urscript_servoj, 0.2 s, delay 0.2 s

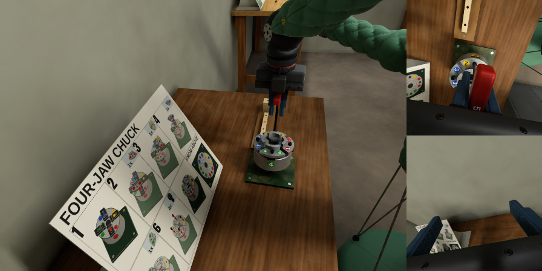R joints 56 76 2 131 -102 82 58, 552 -456 1307, 94 16 -30, 4 -93 -37, 110. L joints 146 12 -127 117 138 -56 145, 561 -87 998, 0 0 -100, -96 29 0, 15. Torso joints 480. Camera 711 543 1416, 6 -79 -61, -100 -2 -8
servoj([0.9826, 1.3311, 0.0411, 2.2805, -1.7853, 1.4318, 1.0059]) # right
rq_move(0) # right
servoj([2.5412, 0.2010, -2.2080, 2.0401, 2.4154, -0.9841, 2.5251]) # left
rq_move(221) # left
set_torso([0.480])

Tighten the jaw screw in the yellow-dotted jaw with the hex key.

servoj([0.9783, 1.3315, 0.0466, 2.2802, -1.7843, 1.4315, 1.0050]) # right
servoj([2.5386, 0.1962, -2.2098, 2.0422, 2.4113, -0.9783, 2.5297]) # left
rq_move(254) # left
